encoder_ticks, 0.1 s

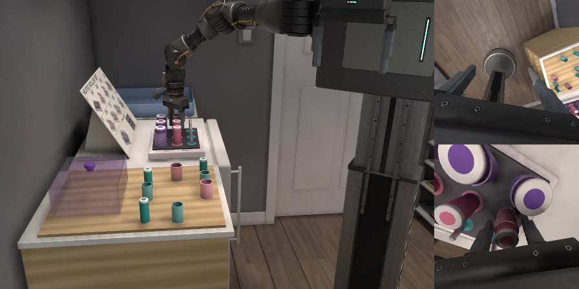R joints 92 117 -139 63 -46 19 56, -46 -798 74, 0 0 -100, -22 -98 0, 50. L joints 145 -5 -125 97 -41 50 -163, 457 -7 480, 0 0 -100, 0 -100 0, 110. Torso joints 892. Base. Camera 1235 196 622, -79 -49 -37, -53 85 0
3090,3385,469,2769,1529,2262,2688,50,3702,1991,626,3151,1576,2618,191,110,892,0,0,2048

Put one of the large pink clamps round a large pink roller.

3090,3385,469,2769,1529,2262,2688,55,3702,1991,626,3151,1576,2618,191,110,892,0,0,2048
